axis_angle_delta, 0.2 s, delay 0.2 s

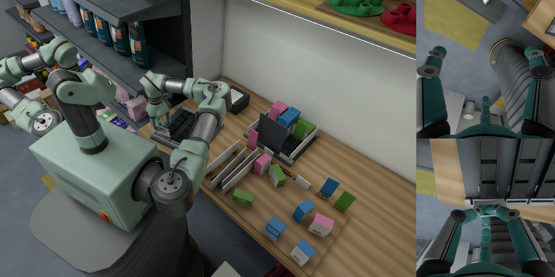R 400 130 85, 0 -1 -100, -52 -85 1, 1, tips 0 -7 146, 7 3 146, -9 6 147. L 273 400 205, 0 0 -100, 68 -74 0, 142, tips 0 82 147, 71 -41 147, -71 -41 147. Base. Camera -200 -450 929, 57 32 -75, 50 -87 1

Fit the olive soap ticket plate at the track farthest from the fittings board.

right position: -0.2 0.1 -0.2; rotation: 0.03 0.83 -0.56 1.9; gripper: 0.0; thumb: 0.0 1.0 -0.6; index: -1.2 -0.6 -0.8; middle: 1.6 -1.0 -1.0
left position: 0.0 0.1 0.0; rotation: 0.24 0.80 0.55 0.1; thumb: 0.0 0.0 0.0
base: 0.0 0.0 0.0
